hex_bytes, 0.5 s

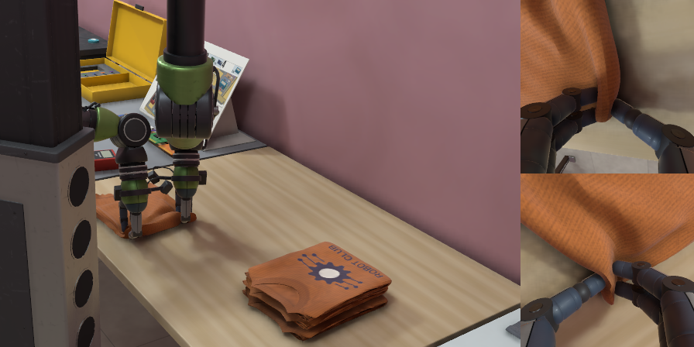R -135 752 1481, -4 96 28, -14 -28 95, 5, tips 0 -10 141, 12 13 144, -12 12 144. L -243 751 1392, -10 96 26, 35 28 -89, 6, tips 0 10 142, 12 -14 144, -12 -12 144. Base. Camera 770, 2 39 92, 100 -6 0

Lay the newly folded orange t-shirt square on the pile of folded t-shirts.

80083280B6B480B800FFF80084F7CB8007B17DC8007B97E37F87C681B92C80C7F0FFF80076779B8008887B680087C7C1800800800
